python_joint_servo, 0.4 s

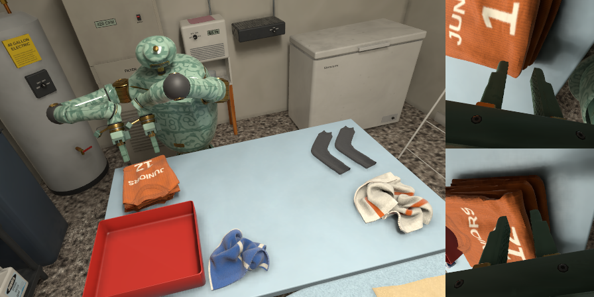R joints 107 46 -85 141 -140 96 124, 443 -102 894, 40 26 -88, -73 -49 -47, 26. L joints 136 -4 -103 124 130 -106 101, 366 7 892, 39 26 -88, -74 -48 -47, 29. Torso joints 178. Base. Camera 1208 621 1584, -75 -28 -60, -25 96 -12
right.servo_j([1.863, 0.798, -1.477, 2.466, -2.444, 1.682, 2.167])
right.gripper.move(0.026)
left.servo_j([2.377, -0.076, -1.793, 2.169, 2.276, -1.857, 1.759])
left.gripper.move(0.029)
torso.move(0.178)
base.move(0.000, 0.000, 0.000)

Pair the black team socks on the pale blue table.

right.servo_j([1.895, 0.789, -1.459, 2.448, -2.372, 1.720, 2.133])
left.servo_j([2.379, -0.052, -1.760, 2.168, 2.301, -1.846, 1.734])
